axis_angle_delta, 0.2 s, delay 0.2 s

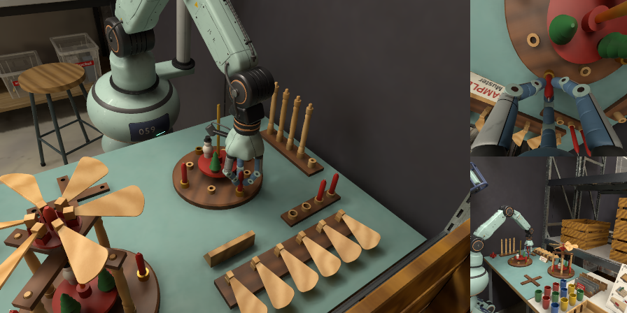R 515 67 875, -1 -3 -100, -4 100 -3, 10, tips 0 -13 148, 12 7 149, -11 7 149. Base. Camera 1016 -296 1432, -65 44 -62, 54 84 4

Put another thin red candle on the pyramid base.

position: 0.0 0.0 -0.1; gripper: 2.5; thumb: 0.0 -1.1 -0.3; index: 0.4 0.2 0.1; middle: -0.8 0.4 0.0
base: 0.0 0.0 0.0
